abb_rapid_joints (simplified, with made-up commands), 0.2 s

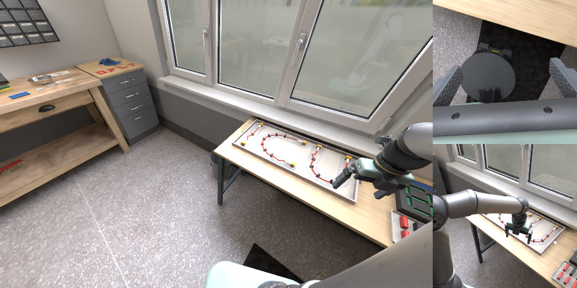R joints 46 2 13 115 3 61 -31, 381 -207 216, 6 2 -100, -6 -100 -2, 110. Torso joints 349. Base. Camera 14 169 658, 72 17 -67, 23 -97 0
MoveAbsJ [45.8,2.0,13.2,115.0,2.8,60.6,-30.6], v10, fine, tool0;
g_MoveTo 110.0;
Set_torso [349.5];
Set_base [0.0,0.0,0.0];

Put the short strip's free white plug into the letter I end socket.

MoveAbsJ [49.4,-0.3,8.9,115.8,1.2,63.6,-30.3], v400, fine, tool0;
